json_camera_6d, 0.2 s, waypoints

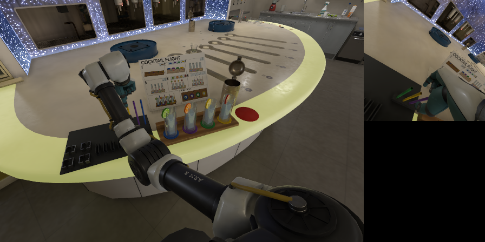R -247 -90 674, -1 74 67, -27 -65 71, 27, tips 15 17 125, 15 75 125, 7 43 74, -10 40 66, -22 39 59. Base. Head -35 41. Camera 595, 1 -74 -67
{"arm": {"position": [-0.247, -0.090, 0.674], "rotation": [-0.962, 0.178, -0.208, -0.274, -0.645, 0.713], "gripper": 0.027, "thumb": [0.015, 0.017, 0.125], "index": [0.015, 0.075, 0.125], "middle": [0.007, 0.043, 0.074], "ring": [-0.010, 0.040, 0.066], "little": [-0.022, 0.039, 0.059]}, "base": [0.000, 0.000, 0.000], "head": [-0.619, 0.722]}

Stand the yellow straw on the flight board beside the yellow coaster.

{"arm": {"position": [-0.248, -0.077, 0.685], "rotation": [-0.962, 0.177, -0.208, -0.273, -0.646, 0.713], "gripper": 0.016, "thumb": [0.015, 0.026, 0.125], "index": [0.015, 0.070, 0.125], "middle": [0.007, 0.043, 0.074], "ring": [-0.010, 0.040, 0.066], "little": [-0.022, 0.039, 0.059]}, "base": [0.000, 0.000, 0.000], "head": [-0.617, 0.722]}
